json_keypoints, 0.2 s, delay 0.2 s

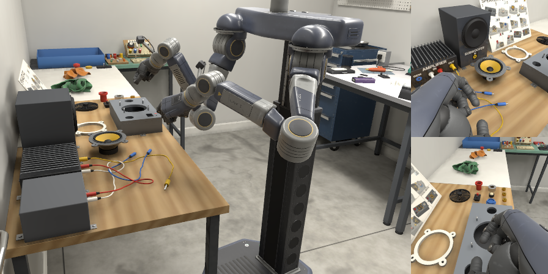R 390 -424 224, 55 -20 -81, -34 -94 1, 12, tips 18 28 107, 17 66 108, 6 44 74, -10 40 66, -21 39 60. L 394 -53 192, -30 -54 -79, -87 50 -1, 12, tips 18 -28 107, 18 -66 108, 6 -44 74, -10 -40 66, -21 -39 60. Base. Camera 937 1023 613, -49 -79 -38, -85 52 3
{"right": {"points": [324.5, -400.1, 321.8, 395.7, -409.0, 224.3, 384.9, -439.3, 224.5], "thumb": [17.7, 27.8, 106.7], "index": [17.3, 66.0, 107.8], "middle": [6.3, 43.9, 73.9], "ring": [-9.7, 40.0, 65.9], "little": [-21.5, 38.7, 59.9]}, "left": {"points": [430.8, 11.0, 286.3, 380.4, -45.4, 191.8, 408.0, -61.4, 192.0], "thumb": [17.6, -27.7, 106.5], "index": [17.9, -65.8, 107.8], "middle": [6.1, -43.5, 74.2], "ring": [-9.9, -40.3, 65.7], "little": [-21.3, -39.3, 59.6]}, "base": [0.0, 0.0, 0.000]}

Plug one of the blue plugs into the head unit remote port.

{"right": {"points": [334.3, -405.7, 316.8, 404.6, -414.1, 218.5, 393.6, -444.8, 218.7], "thumb": [17.6, 27.7, 106.2], "index": [17.4, 65.8, 107.7], "middle": [6.3, 44.0, 74.1], "ring": [-9.8, 39.9, 66.0], "little": [-21.0, 39.2, 59.5]}, "left": {"points": [440.4, 5.5, 282.5, 389.1, -50.4, 188.2, 416.7, -66.4, 188.1], "thumb": [17.2, -27.7, 106.3], "index": [17.8, -65.9, 107.8], "middle": [6.1, -43.9, 74.3], "ring": [-9.9, -40.2, 65.4], "little": [-21.1, -39.2, 58.8]}, "base": [61.1, -11.7, -0.127]}
